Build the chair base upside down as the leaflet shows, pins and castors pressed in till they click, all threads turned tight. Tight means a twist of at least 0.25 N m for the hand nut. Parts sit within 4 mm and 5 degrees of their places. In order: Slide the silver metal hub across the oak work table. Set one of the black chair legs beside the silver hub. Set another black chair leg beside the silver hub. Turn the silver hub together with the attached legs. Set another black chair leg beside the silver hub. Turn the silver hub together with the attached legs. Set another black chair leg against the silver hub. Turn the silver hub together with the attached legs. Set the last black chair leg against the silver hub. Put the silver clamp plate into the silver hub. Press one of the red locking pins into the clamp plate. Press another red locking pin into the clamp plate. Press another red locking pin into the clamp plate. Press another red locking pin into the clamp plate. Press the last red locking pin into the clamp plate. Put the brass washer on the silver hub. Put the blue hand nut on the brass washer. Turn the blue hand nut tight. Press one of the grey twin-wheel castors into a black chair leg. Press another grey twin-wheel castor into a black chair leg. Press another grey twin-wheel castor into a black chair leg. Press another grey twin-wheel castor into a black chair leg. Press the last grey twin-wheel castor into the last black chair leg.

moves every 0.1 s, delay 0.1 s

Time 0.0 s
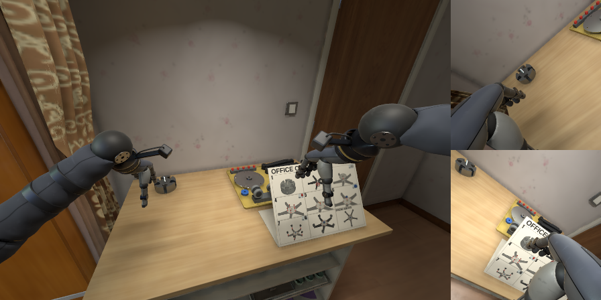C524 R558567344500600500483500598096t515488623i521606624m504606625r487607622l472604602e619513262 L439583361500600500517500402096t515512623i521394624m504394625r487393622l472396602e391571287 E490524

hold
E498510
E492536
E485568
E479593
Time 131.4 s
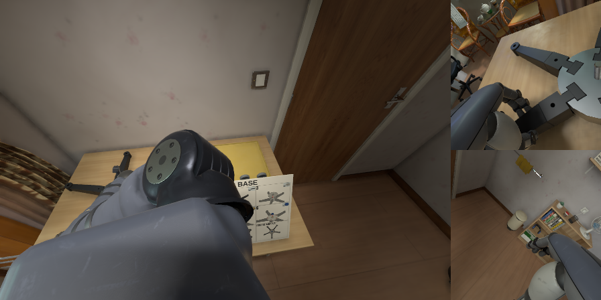C548 R621559191500600500595500531096t515488623i521606624m504606625r487607622l472604602e549505119 L386687328500599510573493568026t516473624i524432625m506432624r489457556l478458551e420599271 E572548

hold
L500501500t501481494i498510497m500510496
Lt499500500i500501500m500501500
Lt500501500i500498500m500498500
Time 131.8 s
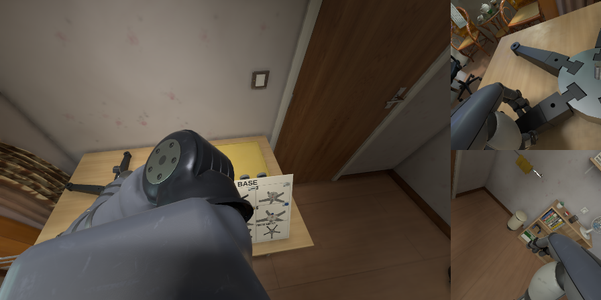C548 R621559191500600500595500531096t515488623i521606624m504606625r487607622l472604602e549505119 L386687328500599511573493568027t515474624i523432625m506432624r489457556l478458551e421599271 E572548

Lt500502500i501497500m500497500
L500500500t500502500i500496500m500496500
Lt500509499i500492500m500492500r500501502l500501501
Lt500511500i500491500m500492500r501504503l501502505
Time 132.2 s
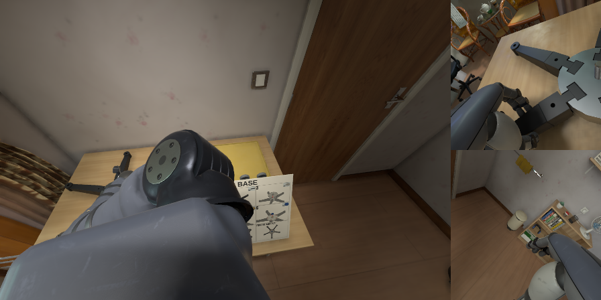C548 R621559191500600500595500531096t515488623i521606624m504606625r487607622l472604602e549505119 L386687328500599511573493568034t515477624i524428625m506428625r490457556l478458551e421599271 E572548

Lt500508500i500495500r500501505l500501503
Lt500503501m500498501r500501503l501501505
Li500500501m500499501r500499505l501501504
L500491500r500501505
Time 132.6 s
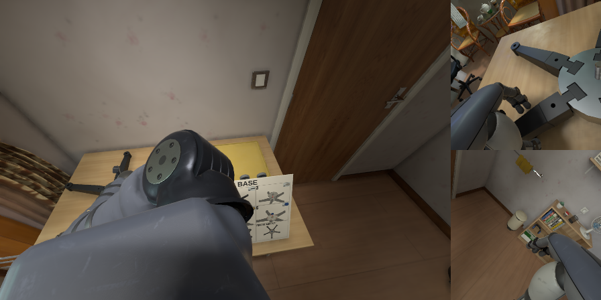C548 R621559191500600500595500531096t515488623i521606624m504606625r487607622l472604602e549505119 L386687328500599511573493568050t515486624i524421625m506421625r490459561l478460556e421599271 E572548

L501476501r500501505l501501502
L503460504500502500500r500500502l500500501
L508449509500505500500r500500501l500500501e487475491
L516447517499507500500e488479497
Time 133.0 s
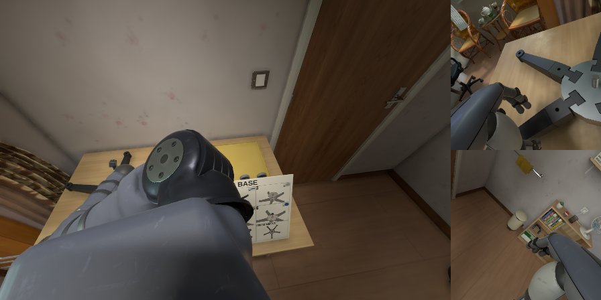C548 R621559191500600500595500531096t515488623i521606624m504606625r487607622l472604602e549505119 L387674329500599511574493566050t515486624i524421626m506421625r490460566l479461559e419595268 E572548

L526454526499509500500e492490508
L534467536499511499500
L539479542499512499500
L542489546499513500500
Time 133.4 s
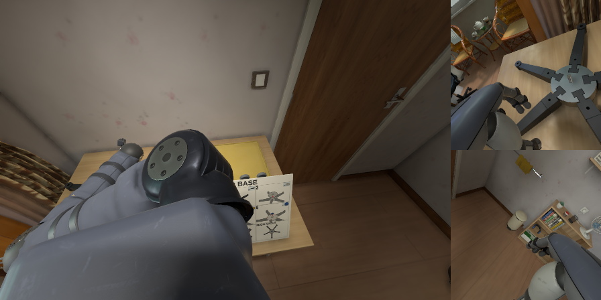C548 R621559191500600500595500531096t515488623i521606624m504606625r487607622l472604602e549505119 L401656343502600510584493554050t515486624i524421626m506421625r490460566l479461560e414590274 E572548

L543496546499513500500e500509544
L545499544499513500500e503509546
L547499542499513500500e506509546
L549499539499514500500e509509545
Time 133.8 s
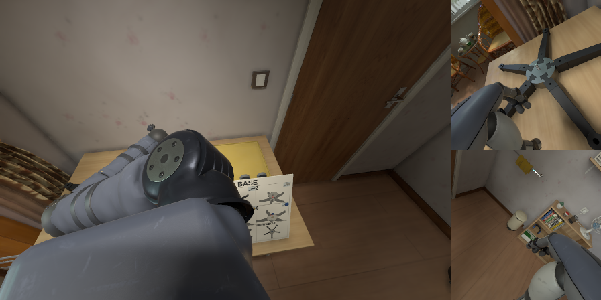C548 R621559191500600500595500531096t515488623i521606624m504606625r487607622l472604602e549505119 L418655360503600508592494539050t515486624i524421626m506421625r490460566l479461560e415593288 E572548

L552499535499515500500e512509543
L554499531499515500500e515508541
L556499528499515500500e518508541
L557499525499515501500e520507541
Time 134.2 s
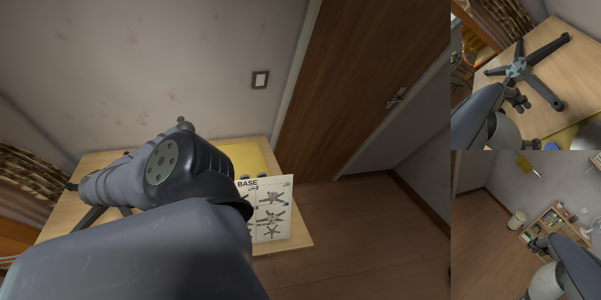C548 R621559191500600500595500531096t515488623i521606624m504606625r487607622l472604602e549505119 L444654376504600505599496515050t515486624i524421626m506421625r490460566l479461560e422598312 E572548

L558499523499515501500e523506540
L558499522500514500500e526504539
L559499520500514500500e528503539
L560499519499515500500e528494543
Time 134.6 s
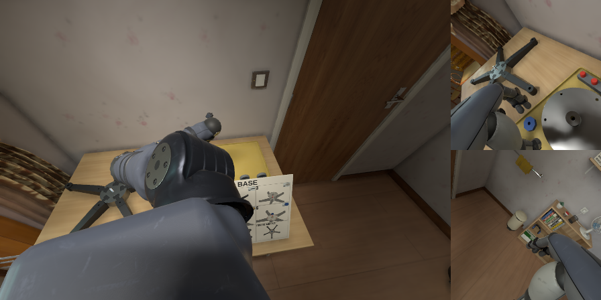C548 R621559191500600500595500531096t515488623i521606624m504606625r487607622l472604602e549505119 L469654385503600504600497494050t515486624i524421626m506421625r490460566l479461560e433600329 E572548

L560499517499515500500e528477551
L561499515499515500500e532472551
L561499512499514500500e538484540
L561498508499514500500e543496529
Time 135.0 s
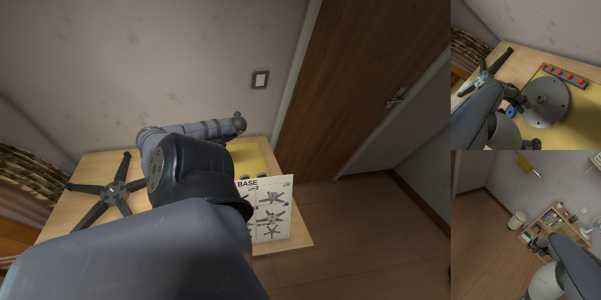C548 R621559191500600500595500531096t515488623i521606624m504606625r487607622l472604602e549505119 L491654391502600502597498474050t515486624i524421626m506421625r490460566l479461560e443592345 E572548

L562498503499514500500
L562498499500514500500
L562499495500513500500
L562500491500513500500
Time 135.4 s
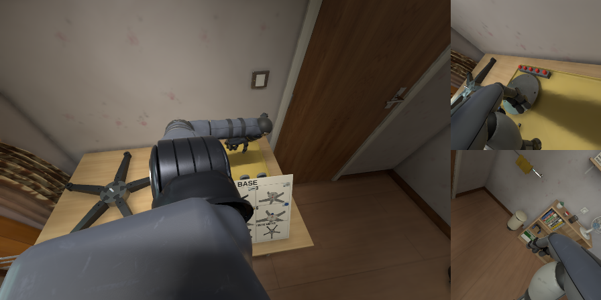C548 R621559191500600500595500531096t515488623i521606624m504606625r487607622l472604602e549505119 L521653391501600501589500454050t515486624i524421626m506421625r490460566l479461560e467595355 E572548

L563499490500512500500
L560499491500511500500
L555499492500510500500
L546499493500508500500e539504496
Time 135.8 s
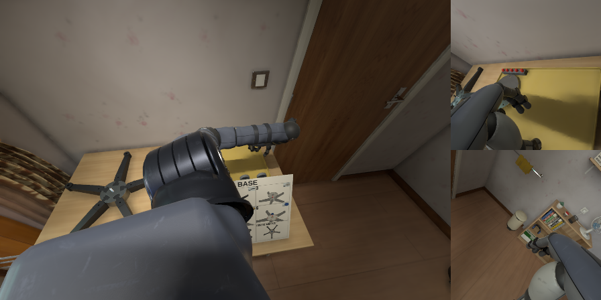C548 R621559191500600500595500531096t515488623i521606624m504606625r487607622l472604602e549505119 L543653388500600500581500441050t515486624i524421626m506421625r490460566l479461560e484601354 E572548

L536499495500506500500
L523499497
L509500499500502499500
L501500500
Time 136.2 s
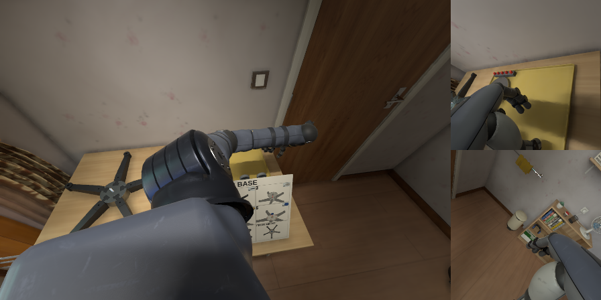C548 R621559191500600500595500531096t515488623i521606624m504606625r487607622l472604602e549505119 L557653386499600500576501435050t515486624i524421626m506421625r490460566l479461560e498602352 E572548

L499500500
hold
hold
B500500501
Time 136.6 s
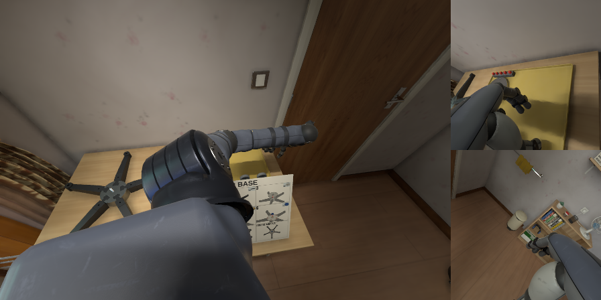C548 R621559191500600500595500531096t515488623i521606624m504606625r487607622l472604602e549505119 L557653386500600500576500435050t515486624i524421626m506421625r490460566l479461560e498602352 E572548

B500500507
B500500519
L499500501 B500500534
R500500502 L498500502500499500500 B500500547
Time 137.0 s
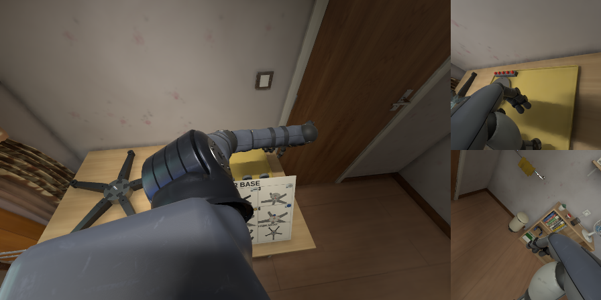C548 R621559191500600500595500531096t515488623i521606624m504606625r487607622l472604602e549505119 L557652386500600500576500435050t515486624i524421626m506421625r490460566l479461560e498602353 E572548

R500500503 L498501502 B500500558
R500499503 B500500567
B500500573
L499500500 B500500575
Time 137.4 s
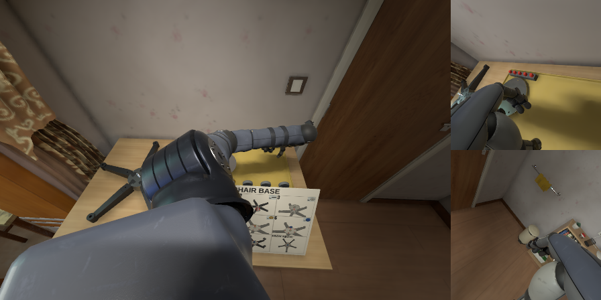C548 R621559191500600500595500531096t515488623i521606624m504606625r487607622l472604602e546505117 L556653386500600500576500436050t515486624i524421626m506421625r490460566l479461560e501602352 E572548

B500500575
L499499500 B500500573
B500500569
B500500561
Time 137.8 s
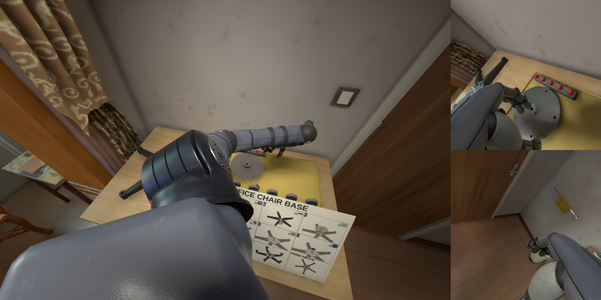C548 R621559191500600500595500531096t515488623i521606624m504606625r487607622l472604602e546505117 L556653386500600500576500436050t515486624i524421626m506421625r490460566l479461560e501602352 E572548

L501500499 B500500550
B500500538
R500500498 B499500525
L501499499 B499500511
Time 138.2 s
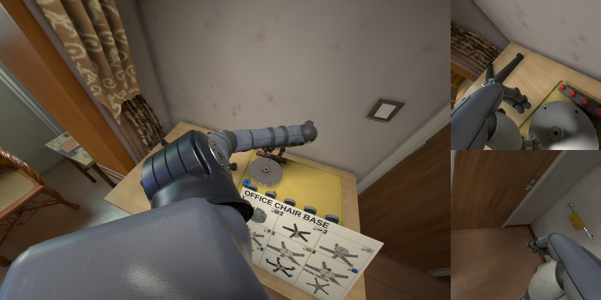C548 R621559191500600500595500531096t515488623i521606624m504606625r487607622l472604602e548505118 L556653386500600500576500435050t515486624i524421626m506421625r490460566l479461560e499602352 E572548

R499500497 L501499498
hold
hold
hold
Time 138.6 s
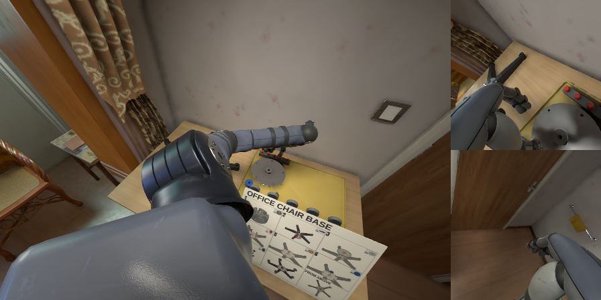C548 R621559191500600500595500531096t515488623i521606624m504606625r487607622l472604602e549505119 L557653386500600500576500435050t515486624i524421626m506421625r490460566l479461560e498602352 E572548

hold
L500500501
hold
hold
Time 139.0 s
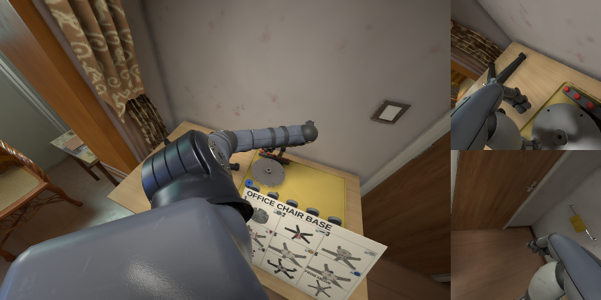C548 R621559191500600500595500531096t515488623i521606624m504606625r487607622l472604602e549505119 L557653386500600500576500436050t515486624i524421626m506421625r490460566l479461560e498602352 E572548

hold
R500504500e500505500 L500504500e500505500
R500512500e500513500 L500512500e500512500
R500520500e500519500 L500520500e500519500
R500524500e500522500 L500524500e500522499
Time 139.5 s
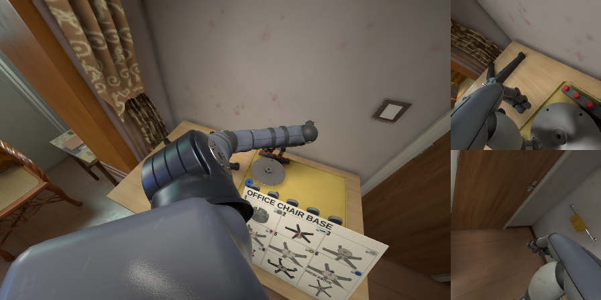C548 R621559191500600500595500531096t515488623i521606624m504606625r487607622l472604602e549505119 L557653386500600500576500435050t515486624i524421626m506421625r490460566l479461560e498602352 E572548

R500524500e500522500 L500523500e500522499
R500519500e500521500 L500519500e500520501
R500510500e499514500 L500510500e500513501
hold
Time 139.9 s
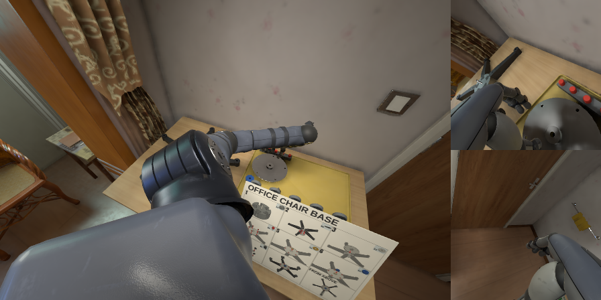C548 R621559191500600500595500531096t515488623i521606624m504606625r487607622l472604602e549506119 L557653386500600500576500436050t515486624i524421626m506421625r490460566l479461560e498603352 E572548

hold
hold
hold
L500503500
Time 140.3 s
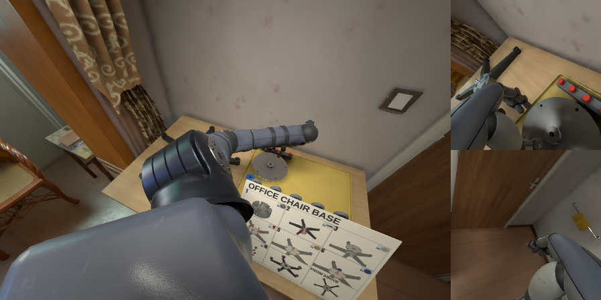C548 R621559191500600500595500531096t515488623i521606624m504606625r487607622l472604602e549505119 L557652386500600500576500436050t515486624i524421626m506421625r490460566l479461560e498602352 E572548

L503513498
L505524497500501500500
L504528497
L501524499
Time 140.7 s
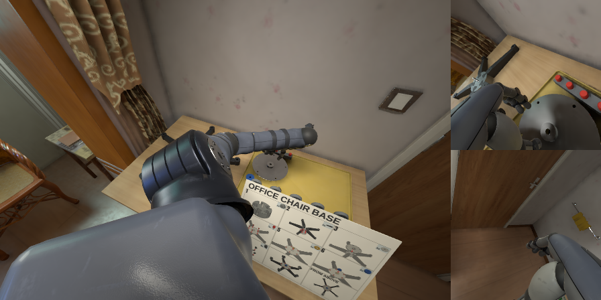C548 R621559191500600500595500531096t515488623i521606624m504606625r487607622l472604602e549505119 L558658385500600500576500435050t515486624i524421626m506421625r490460566l479461560e499604351 E572548

L500514499
L500505500
hold
hold
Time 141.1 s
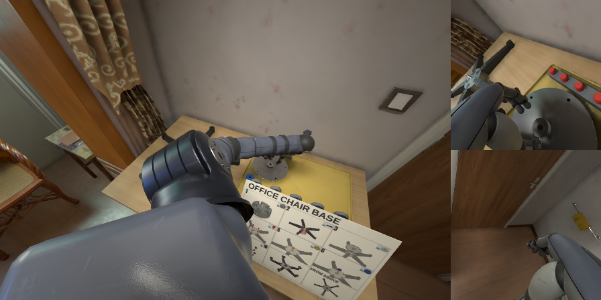C548 R621559191500600500595500531096t515488623i521606624m504606625r487607622l472604602e549505119 L558665385500600500576500435050t515486624i524421626m506421625r490460566l479461560e500606349 E572548

L500512500
L500524500
L500526499499500500500
L500520500
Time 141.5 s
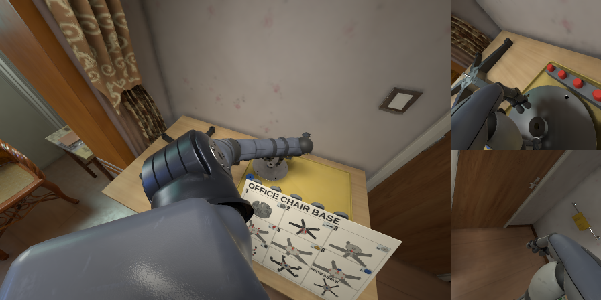C548 R621559191500600500595500531096t515488623i521606624m504606625r487607622l472604602e549505119 L558671385500600500576500435050t515486624i524421626m506421625r490460566l479461560e502608346 E572548

L500511500
hold
hold
hold
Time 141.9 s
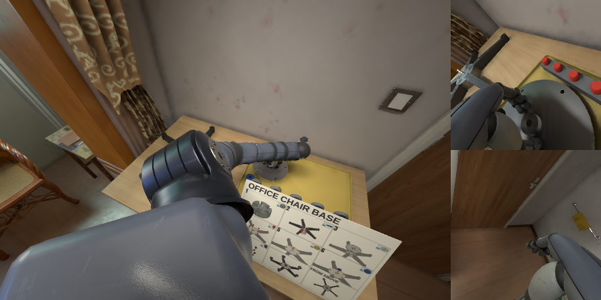C548 R621559191500600500595500531096t515488623i521606624m504606625r487607622l472604602e549505119 L558675385500600500576500435050t515486624i524421626m506421625r490460566l479461560e503609346 E572548

Lt500496500i500505500m500504500
Lt500488500i500512500m500512500
Lt500488500i500513500m500512500
Lt500489500i499514500m500512500
Lt500499500i499507500m500505500
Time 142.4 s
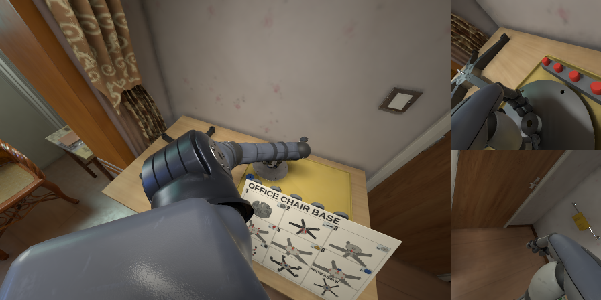C548 R621559191500600500595500531096t515488623i521606624m504606625r487607622l472604602e549505119 L558675385500600500576500435032t515478625i524430626m506430626r490460566l479461560e503609346 E572548

L500502500t500499499i499503499m500501499
Lt501487496i499507497m500504497r500500499l500500499
Lt502475493i498512496m500509496r500500497l501500497
Lt503469490i498516495m499513495
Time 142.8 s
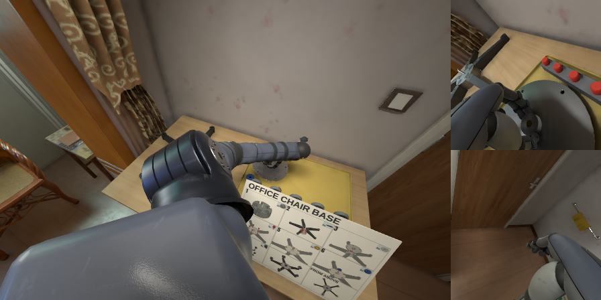C548 R621559191500600500595500531096t515488623i521606624m504606625r487607622l472604602e549505119 L558675385500600500576500435028t515476624i524433625m506434625r490460565l478461559e503609346 E572548

L500498500r500500497
L500493500i498517495m499513495r500500497l501500497
L499485501
L498477502r500500497
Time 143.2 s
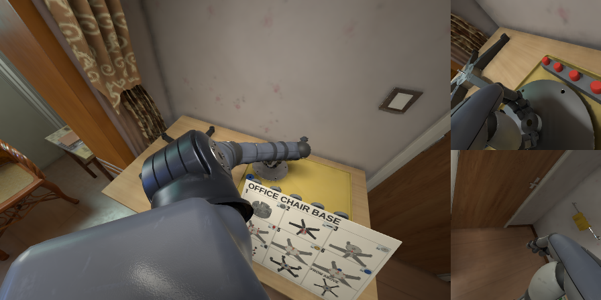C548 R621559191500600500595500531096t515488623i521606624m504606625r487607622l472604602e549505118 L558673384500600499576500435025t515475624i524433626m505435625r490460561l479461555e501608345 E572548

L493471505r500499497l500500498e489489512
L486468508e483487515
L476472515e475486516
L467481521r500499498l500499499e469486515
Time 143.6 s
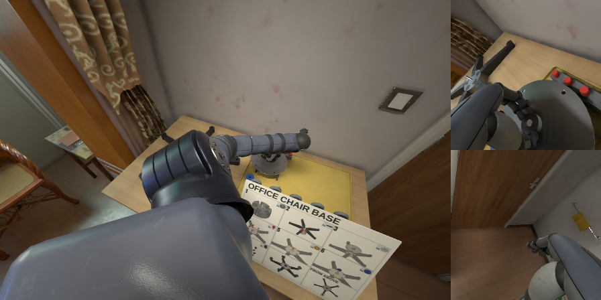C548 R621559191500600500595500531096t515488623i521606624m504606625r487607622l472604602e549505119 L554663388500600500576500435025t515475624i525434626m505436625r490459558l479461553e497605350 E572548

L459488525e464484514
L454492526e460482513
L449495520r499499499l500499499e456479511
L446495512e453475509
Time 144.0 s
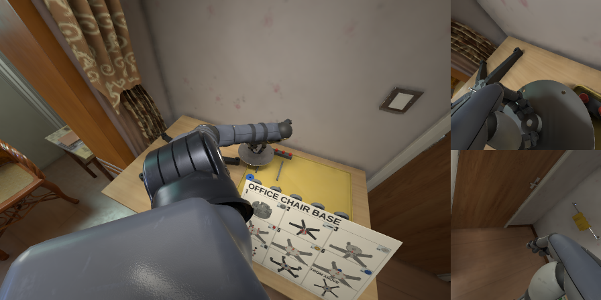C548 R621559191500600500595500531096t515488623i521606624m504606625r487607622l472604602e549505118 L534660399500600499576499435025t515475624i525434626m505436625r490459557l479460552e478597356 E572548

L444494504e452468508
L445494500e455461508
L453494496e465456509
L461495493e475459507
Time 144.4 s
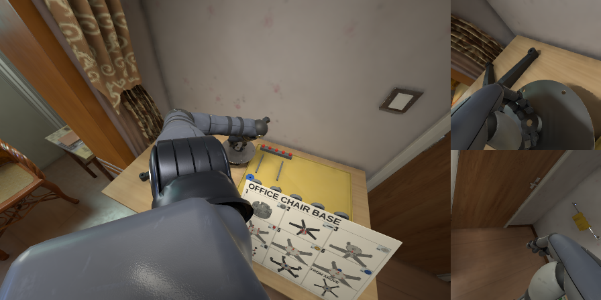C548 R621559191500600500595500531096t515488623i521606624m504606625r487607622l472604602e549505118 L511659400500600500576499435025t515475624i525433626m505435625r490458556l478459551e459581360 E572548

L465495490e476473499
L463496485e468495486
L461496480
L462495477e462509473
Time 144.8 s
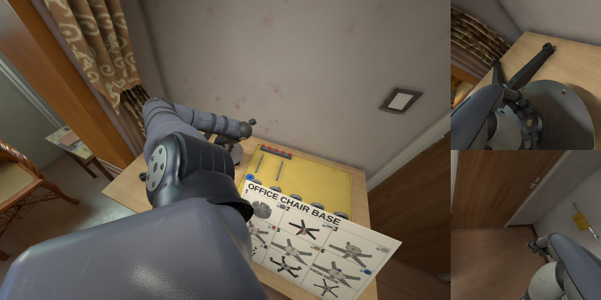C548 R621559191500600500595500531096t515488623i521606624m504606625r487607622l472604602e549505118 L497659395500600499576499435025t515475624i525434626m505435625r490458556l478459551e449575358 E572548

L467494477e464515468
L472495478e468521464
L476496480e473521463
L479496482e478517466
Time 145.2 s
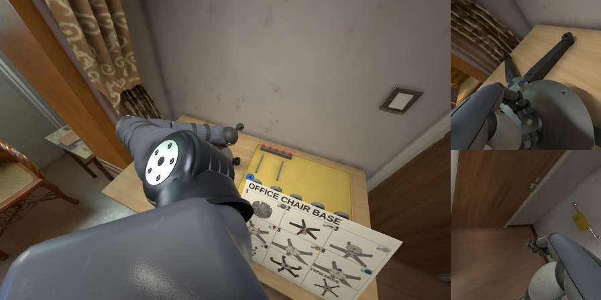C548 R621559191500600500595500531096t515488623i521606624m504606625r487607622l472604602e549505118 L483657385500600499576499435025t515475624i525434626m505435625r490458556l478459551e431583340 E572548

L482496484e483513471
L489497490e491506484
Li497518494m501511496r500499499l500499499
hold
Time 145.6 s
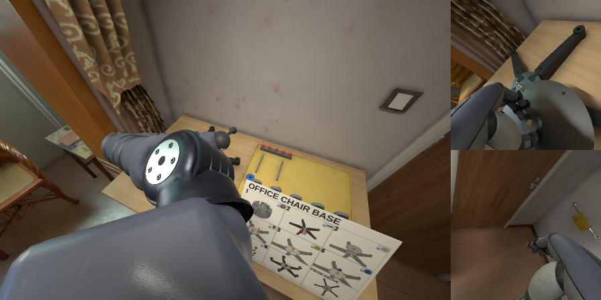C548 R621559191500600500595500531096t515488623i521606624m504606625r487607622l472604602e549505119 L478657381500600500576500435025t515475624i525434626m505435625r490458556l478459551e427587333 E572548

hold
hold
hold
hold
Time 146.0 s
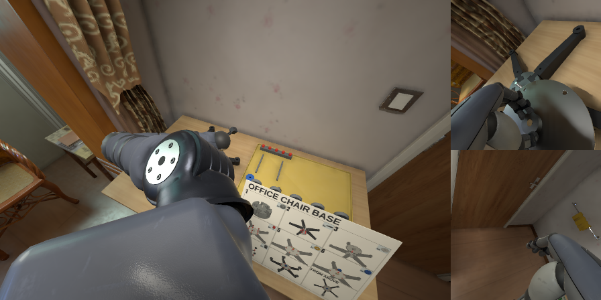C548 R621559191500600500595500531096t515488623i521606624m504606625r487607622l472604602e549505118 L478657381500600499576500435025t514475624i525434626m507435625r490457556l478458551e426587333 E572548

L500497498t505471490
hold
hold
hold
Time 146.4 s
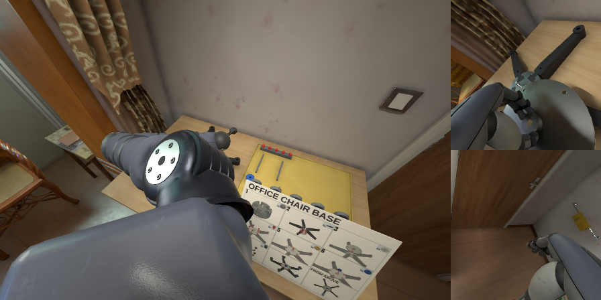C548 R621559191500600500595500531096t515488623i521606624m504606625r487607622l472604602e549505118 L478657381500600499576500435025t516475624i525434626m507435625r490457556l478458551e426587332 E572548

L498497501
L487497508501499500500e496507488
L475496517e493514477
L465496523500499501500e494519472
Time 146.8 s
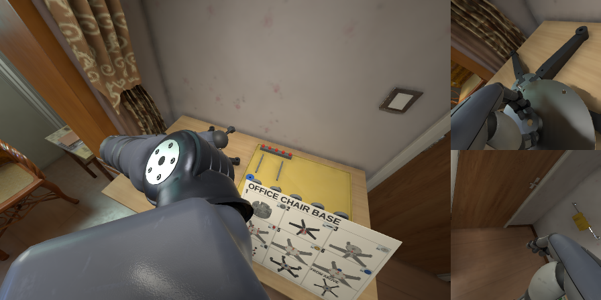C548 R621559191500600500595500531096t515488623i521606624m504606625r487607622l472604602e549505118 L474657383500600500576500436025t516475624i525434626m507435625r490457556l478458551e425588331 E572548

L461496526500499501500e498520474
L462497526501499501500e501519478
L465498524501499501500e503516485
L473498519e502509493
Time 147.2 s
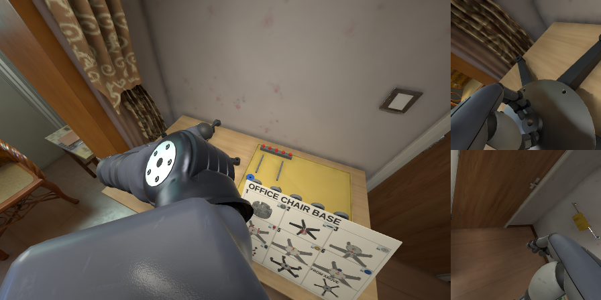C548 R621559191500600500595500531096t515488623i521606624m504606625r487607622l472604602e549505118 L459657394499600499577501437025t516475624i525434626m507435625r490457556l478458551e425596320 E572548

L481498513e500501499
L491497507e499498501
Le500498501
hold
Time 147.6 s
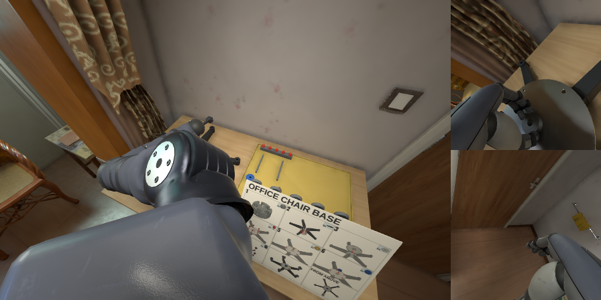C548 R621559191500600500595500531096t515488623i521606624m504606625r487607622l472604602e549505118 L452658399498600499578501437025t516475624i525434626m507435625r490457556l478458551e425598318 E572548

hold
hold
hold
hold
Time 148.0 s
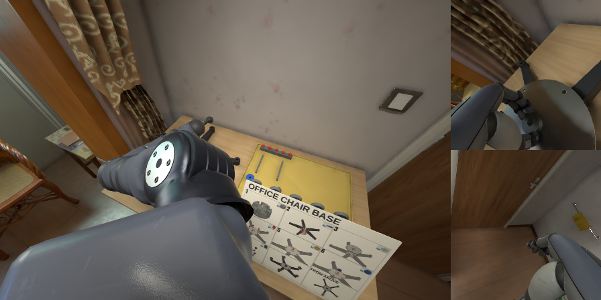C548 R621559191500600500595500531096t515488623i521606624m504606625r487607622l472604602e549505118 L452658399498600500578501437025t516475624i525434626m507435625r490457556l478458551e425598318 E572548

L501496499
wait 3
L501497500
L501498500500500501500
L501499500
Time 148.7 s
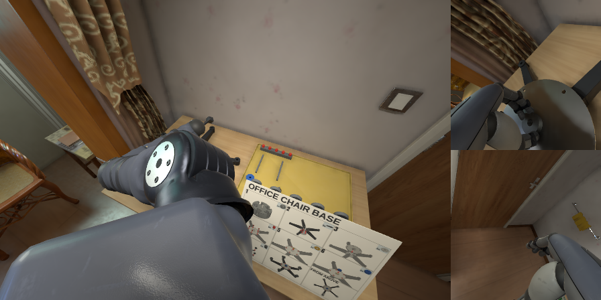C548 R621559191500600500595500531096t515488623i521606624m504606625r487607622l472604602e549505118 L452658400498600500578501437025t516475624i525434626m507435625r490457556l478458551e425598318 E572548

L500500499
L500500499
L500500499
hold
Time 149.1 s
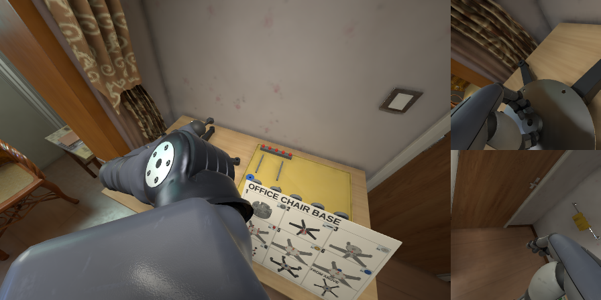C548 R621559191500600500595500531096t515488623i521606624m504606625r487607622l472604602e549505118 L452659400497600499578502437025t516475624i525434626m507435625r490457556l478458551e426598319 E572548

hold
hold
L501500499499500500500
L501505499
